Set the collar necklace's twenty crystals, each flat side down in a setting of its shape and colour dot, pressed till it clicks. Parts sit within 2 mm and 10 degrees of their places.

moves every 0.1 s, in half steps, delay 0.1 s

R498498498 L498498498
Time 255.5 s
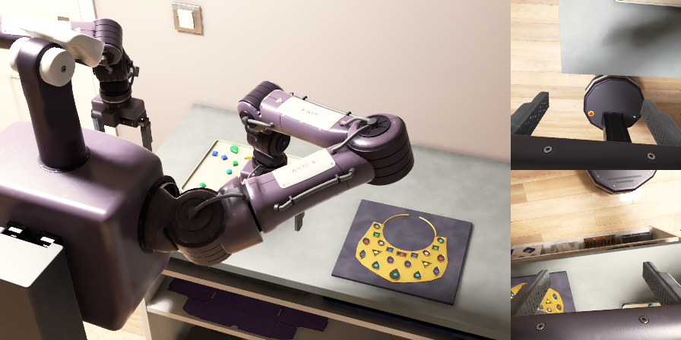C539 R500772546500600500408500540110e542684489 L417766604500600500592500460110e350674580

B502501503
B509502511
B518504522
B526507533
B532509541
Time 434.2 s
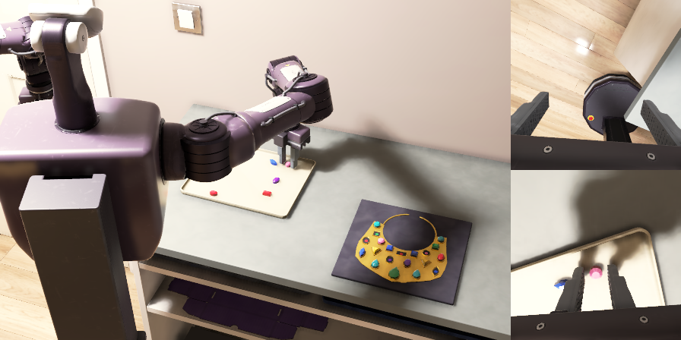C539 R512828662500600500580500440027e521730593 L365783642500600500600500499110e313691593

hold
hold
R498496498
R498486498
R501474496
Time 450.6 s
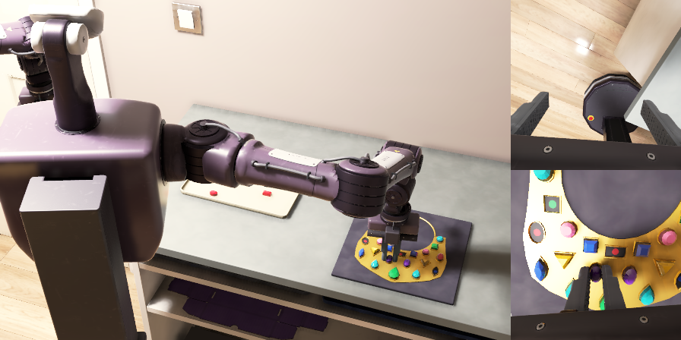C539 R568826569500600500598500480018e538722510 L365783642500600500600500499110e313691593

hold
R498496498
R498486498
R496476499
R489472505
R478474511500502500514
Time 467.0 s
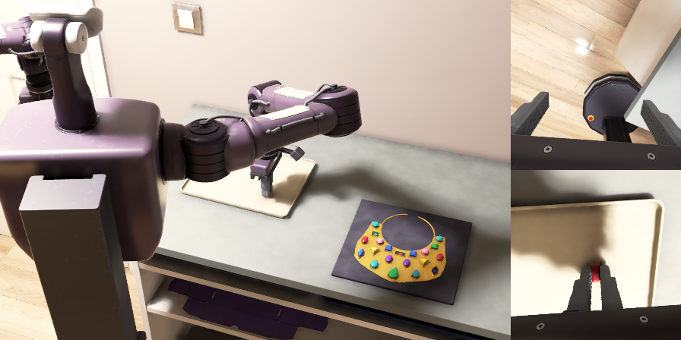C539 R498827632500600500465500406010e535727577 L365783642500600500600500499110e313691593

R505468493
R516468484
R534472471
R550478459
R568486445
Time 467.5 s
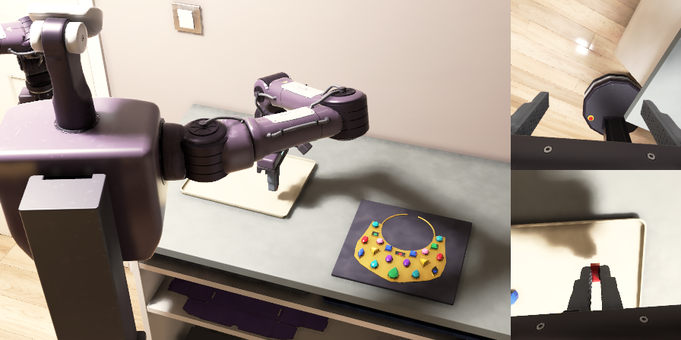C539 R503820628500600500465500406010e538724570 L365783642500600500600500499110e313691593

R580492435
R584494431
R586496433
R584500433
R584500433
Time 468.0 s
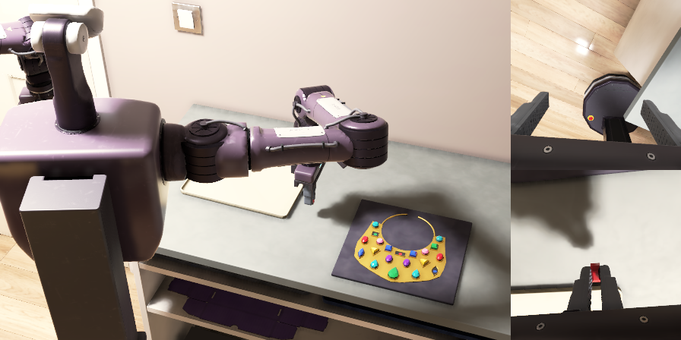C539 R526818611499600500465500406010e544723546 L365783642500600500600500499110e313691593

R584498433e494502426
R584498431e491506434
R584498431e490504440
R584498433e491500450
R584502433
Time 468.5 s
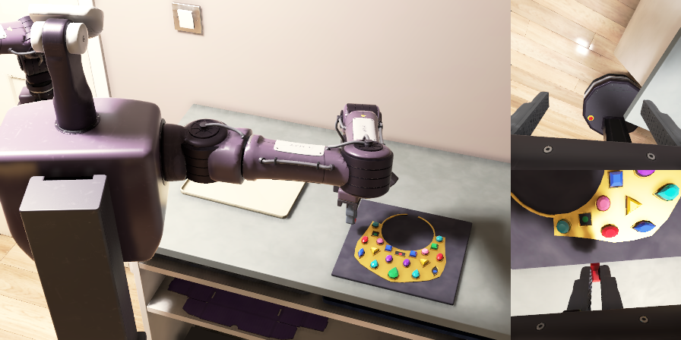C539 R550818592499600500465500406010e543724525 L365783642500600500600500499110e313691593

R584502435
R575504442
R562508450
R546512462
R532512472e500502502
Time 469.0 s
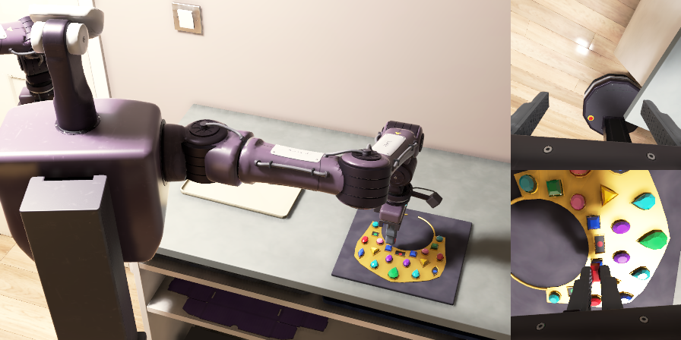C539 R571820577499600500465500406010e541722516 L365783642500600500600500499110e313691593

R519510482e500508502
R510508489
R503504494
hold
hold
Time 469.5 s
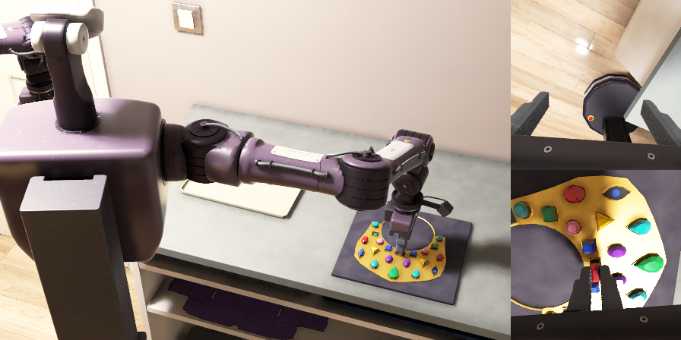C539 R575823574500600500465500406010e541723516 L365783642500600500600500499110e313691593

R498506500
R498512498
R498510498
R498506498
R498504498
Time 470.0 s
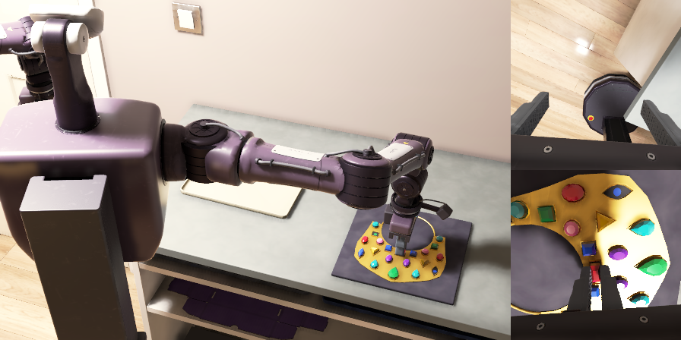C539 R575825574500600500465500406010e541723517 L365783642500600500600500500110e313691593

R498504498
R498506498
R498512498
R498516498
R498518498
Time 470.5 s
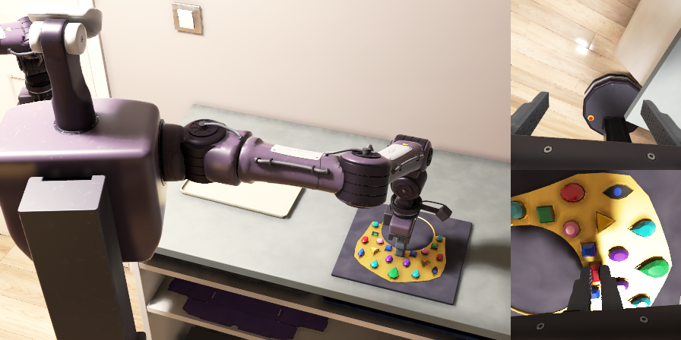C539 R575826574500600500464500407010e541723518 L365783642500600500600500500110e313691593

hold
hold
R498510498
R498502498
R498498498
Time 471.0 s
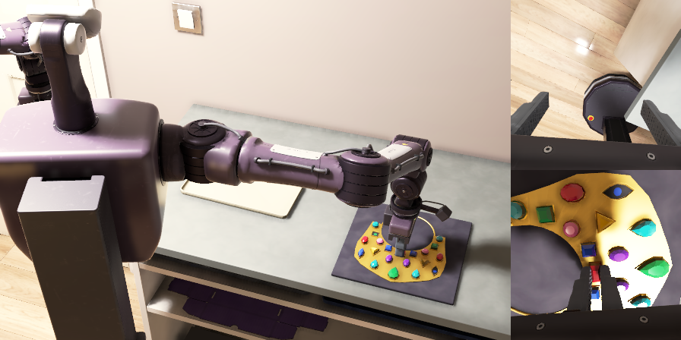C539 R575826574500600500464500407010e541723518 L365783642500600500600500500110e313691593

R498492498
hold
hold
hold
hold
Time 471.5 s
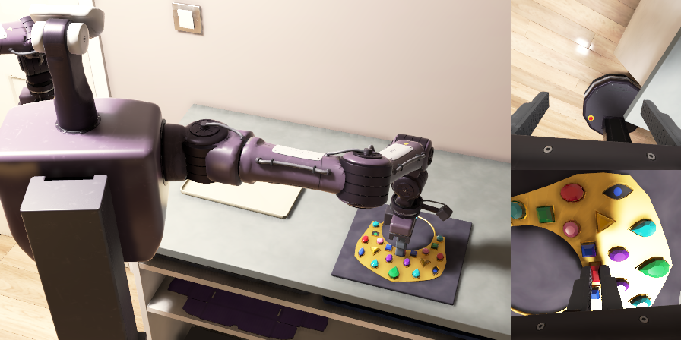C539 R575826574500600500465500406010e541723517 L365783642500600500600500500110e313691593

hold
R498498500
R498502500500502500510
R496500497500502500505
hold
R498498498
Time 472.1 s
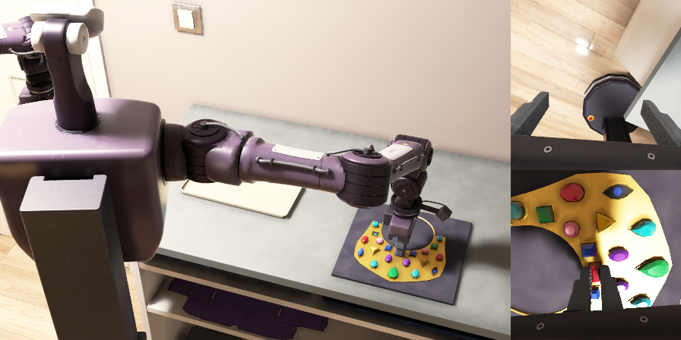C539 R575826574500600500464500407011e541723517 L365783642500600500600500499110e313691593

R498496498
R498486498
R498476500
R491474505
R484474516500502500509
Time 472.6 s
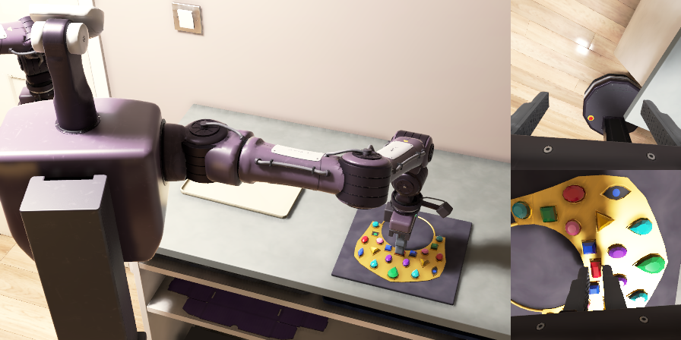C539 R575823574500600500464500407015e541722516 L365783642500600500600500499110e313691593

R471476532
R459482549500504500500
R446488565500506500500
R437492574500506500500e509510548
R432496579e512508556
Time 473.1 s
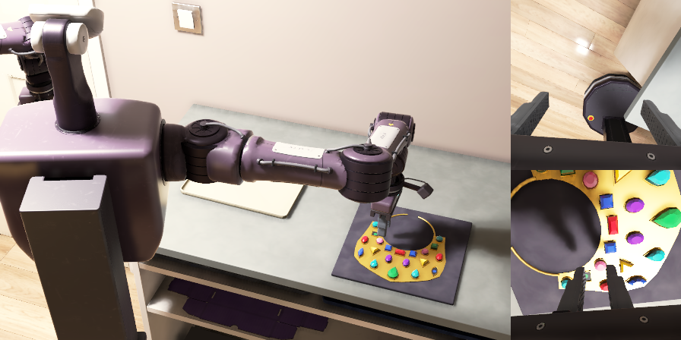C539 R564819587500600500460500408024e542722521 L365783642500600500600500500110e313691593

R432498579500504500500e511502568
R432498579500506500500
R434496580500506500500
R433498577500504500500
R432498579500504500500
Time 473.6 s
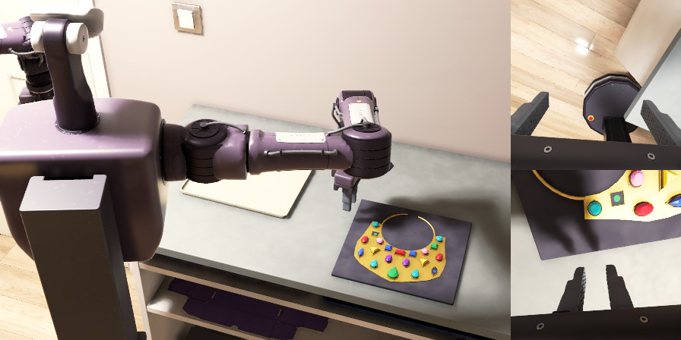C539 R546818610500600500456500410024e544723539 L365783642500600500600500499110e313691593

R434498580502504500500
R434498580502504500500
R432498579500506500500
R432496579500506500500e471498593
R432496579500504500500e463498594
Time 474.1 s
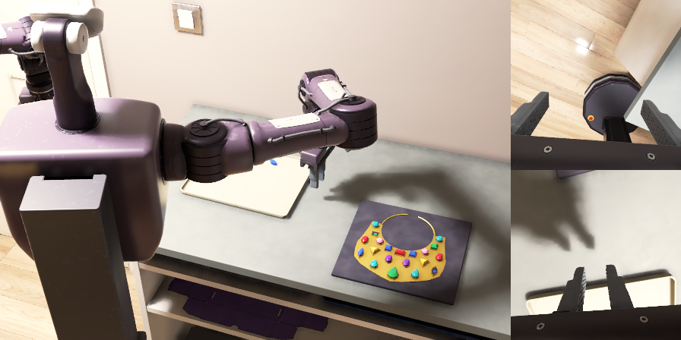C539 R528819633500600500452500412024e541724562 L365783642500600500600500500110e313691593

R434496580502504498500e457498589
R432500579502504500500
R435504576500504500500
R442510569500504500500
R451514558502506500500
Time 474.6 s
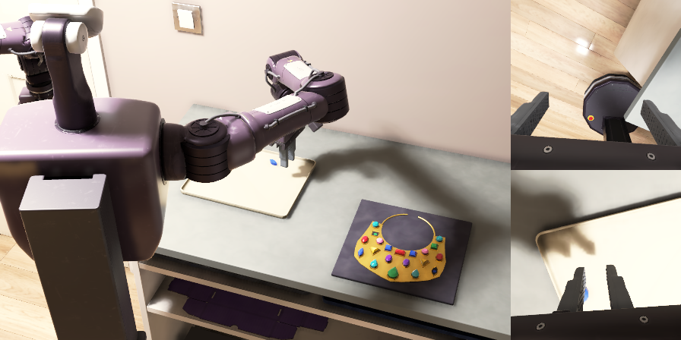C539 R510819655500600500448500414024e529724586 L365783642500600500600500500110e313691593

R464518541
R474518529500504500500
R483516518
R489512509
R496506501
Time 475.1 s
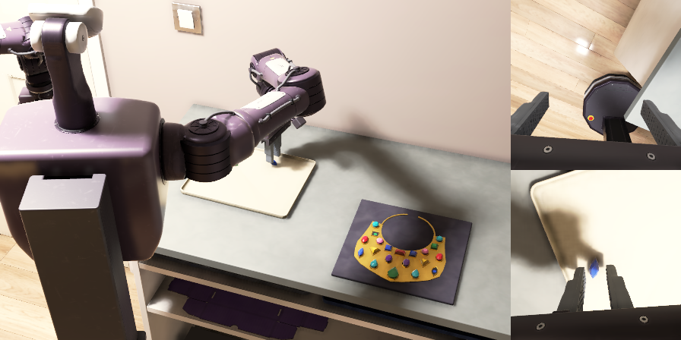C539 R502825665500600499445499416024e518728597 L365783642500600500600500500110e313691593

hold
hold
hold
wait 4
R501498496
hold
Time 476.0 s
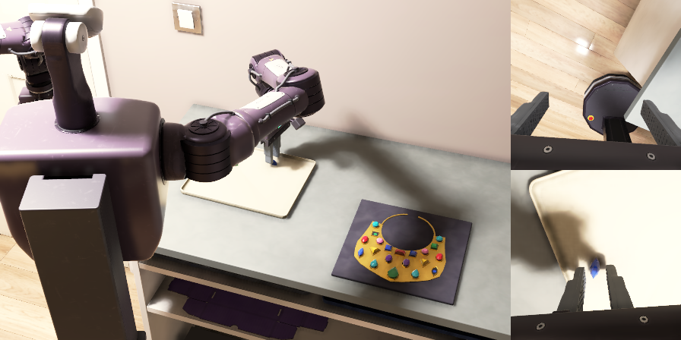C539 R502825665500600500445499416024e517728597 L365783642500600500600500500110e313691593

hold
hold
R500506498
R500512498
R500510498500502500500
R498506498
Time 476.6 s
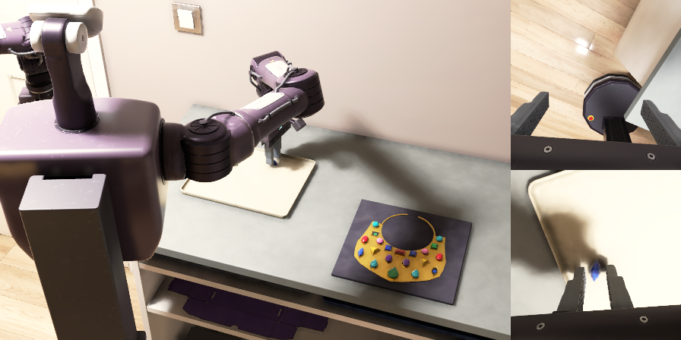C539 R502827665500600499445499416024e517729598 L365783642500600500600500499110e313691593

hold
R498498498502500498500
R500498498502500498476
R500498498500500500500
R499498496
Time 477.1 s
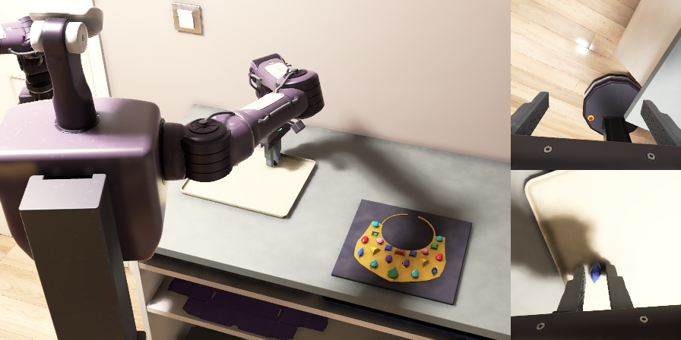C539 R502828665500600500444501417024e517729598 L365783642500600500600500499110e313691593

hold
hold
hold
R498496498
R498484498
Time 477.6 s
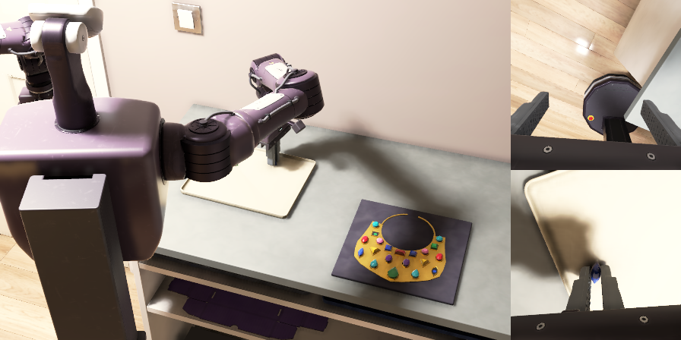C539 R502828665500600500444500417011e517730598 L365783642500600500600500500110e313691593

R501472496
R505468491500504500500
R513468480500510500500
R527472465500516500500
R540478449500518500500
